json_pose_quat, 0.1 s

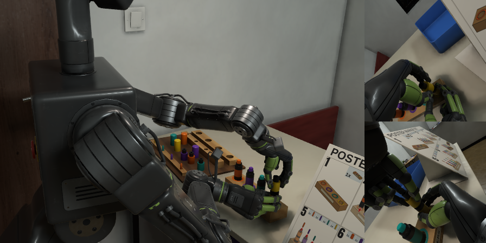R 528 28 822, 95 12 -28, 12 -99 0, 17, tips 15 30 124, 23 62 125, 6 62 125, -10 43 56, -22 42 51. L 533 28 868, 0 0 -100, -100 -10 0, 17, tips 15 -30 124, 24 -62 125, 5 -63 125, -9 -41 58, -21 -40 53. Base. Camera -63 -747 1405, 35 87 -36, 93 -37 2
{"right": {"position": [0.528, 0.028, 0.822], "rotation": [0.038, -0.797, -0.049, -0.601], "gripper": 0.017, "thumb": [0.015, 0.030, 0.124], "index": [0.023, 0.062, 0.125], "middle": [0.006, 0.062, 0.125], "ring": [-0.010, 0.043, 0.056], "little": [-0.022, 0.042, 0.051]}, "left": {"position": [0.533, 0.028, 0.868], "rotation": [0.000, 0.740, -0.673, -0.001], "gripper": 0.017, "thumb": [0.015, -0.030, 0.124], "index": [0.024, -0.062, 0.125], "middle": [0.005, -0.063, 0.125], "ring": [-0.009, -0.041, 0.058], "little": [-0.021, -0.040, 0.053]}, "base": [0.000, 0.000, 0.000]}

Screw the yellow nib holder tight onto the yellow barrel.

{"right": {"rotation": [0.037, -0.797, -0.049, -0.601], "gripper": 0.002, "thumb": [0.018, 0.060, 0.112], "index": [0.021, 0.045, 0.120], "middle": [0.005, 0.047, 0.118], "little": [-0.021, 0.041, 0.051]}, "left": {"position": [0.532, 0.029, 0.866], "rotation": [0.000, 0.568, -0.823, 0.000], "gripper": 0.002, "thumb": [0.016, -0.047, 0.119], "index": [0.022, -0.052, 0.123], "middle": [0.005, -0.055, 0.122], "ring": [-0.010, -0.042, 0.056], "little": [-0.021, -0.040, 0.052]}}
